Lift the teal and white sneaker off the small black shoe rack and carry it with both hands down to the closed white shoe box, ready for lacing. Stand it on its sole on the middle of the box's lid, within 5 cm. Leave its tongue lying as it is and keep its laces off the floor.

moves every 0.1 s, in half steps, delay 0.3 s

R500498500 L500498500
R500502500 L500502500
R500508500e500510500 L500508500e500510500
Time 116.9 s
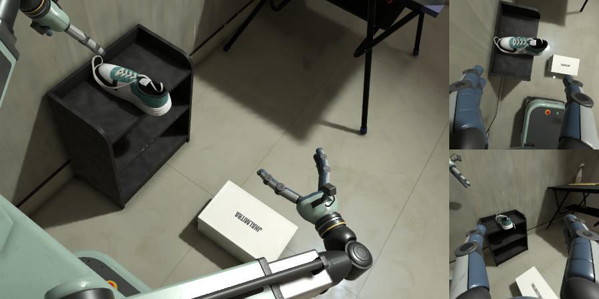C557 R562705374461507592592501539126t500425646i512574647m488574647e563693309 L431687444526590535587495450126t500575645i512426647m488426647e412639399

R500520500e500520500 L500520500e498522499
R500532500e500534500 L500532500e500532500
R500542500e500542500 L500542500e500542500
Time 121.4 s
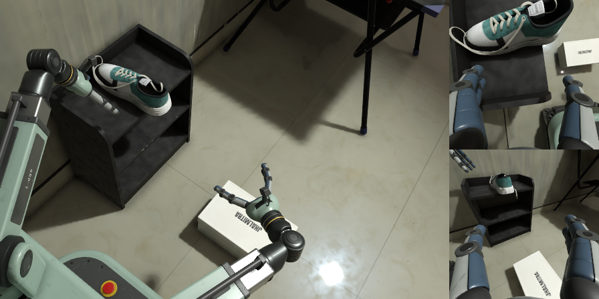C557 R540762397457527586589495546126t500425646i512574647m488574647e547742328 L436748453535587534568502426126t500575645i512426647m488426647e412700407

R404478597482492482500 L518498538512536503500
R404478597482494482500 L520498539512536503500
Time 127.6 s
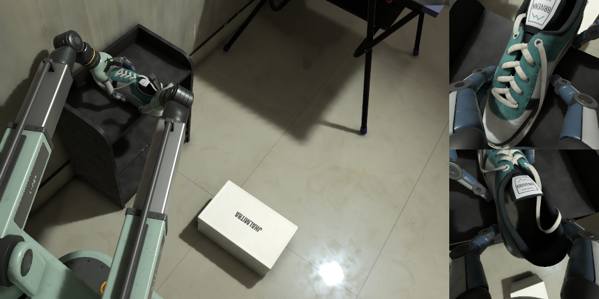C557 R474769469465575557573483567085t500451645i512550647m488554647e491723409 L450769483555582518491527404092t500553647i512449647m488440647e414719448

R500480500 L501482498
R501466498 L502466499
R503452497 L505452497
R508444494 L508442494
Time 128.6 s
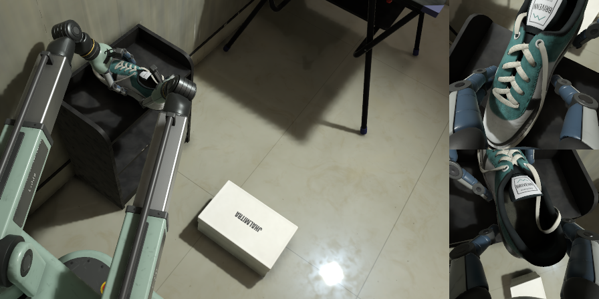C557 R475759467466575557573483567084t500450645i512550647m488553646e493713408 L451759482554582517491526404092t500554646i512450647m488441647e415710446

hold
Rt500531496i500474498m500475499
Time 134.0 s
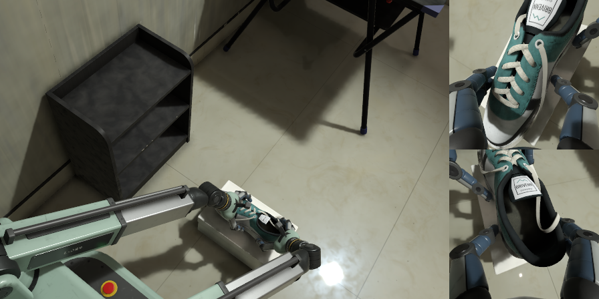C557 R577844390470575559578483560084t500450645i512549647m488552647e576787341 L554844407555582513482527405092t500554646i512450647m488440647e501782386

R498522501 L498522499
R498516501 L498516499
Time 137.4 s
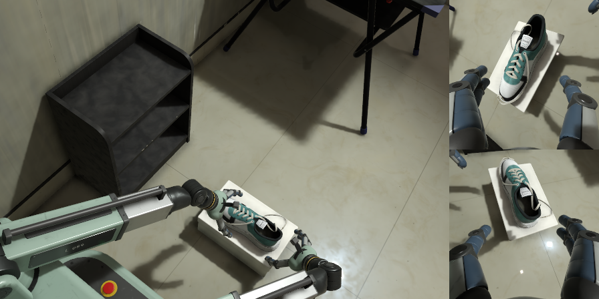C557 R584826371470575560579483560112t500435645i512564647m488564646e581771324 L542822397555582513483527405120t500569646i512432647m488433647e488763376

hold
hold
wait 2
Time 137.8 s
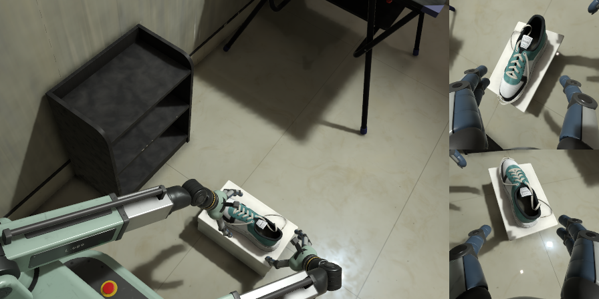C557 R584826371470575560578483560112t500435645i512564647m488564646e581771324 L542822397555582513483527405120t500569646i512432647m488433647e488762376

hold
R500496500
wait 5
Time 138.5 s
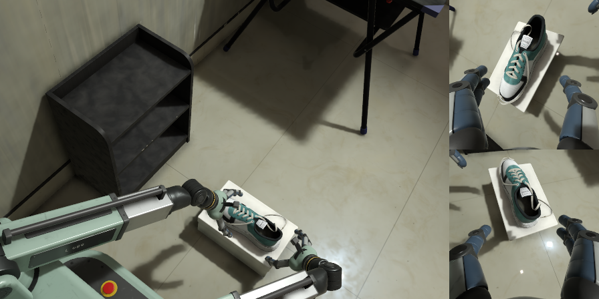C557 R584826371470575560578483560112t500435645i512564647m488564646e581771324 L542822397555582513483527405120t500569646i512432647m488433647e488762376

hold
hold
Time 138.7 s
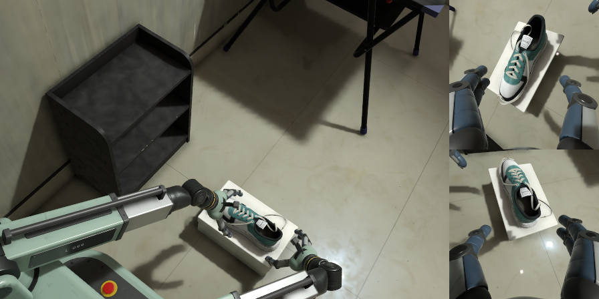C557 R584826371470575560578483560112t500435645i512564647m488564646e581771324 L542822397555582513483527405120t500569646i512432647m488433647e488762376

hold
hold
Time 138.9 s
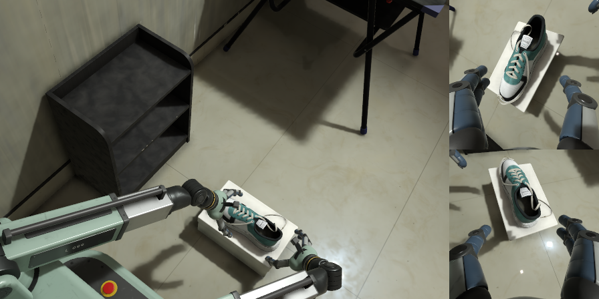C557 R584826371470575560578483560112t500435645i512564647m488564646e581771324 L542822397555582513483527405120t500569646i512432647m488433647e488762376

done
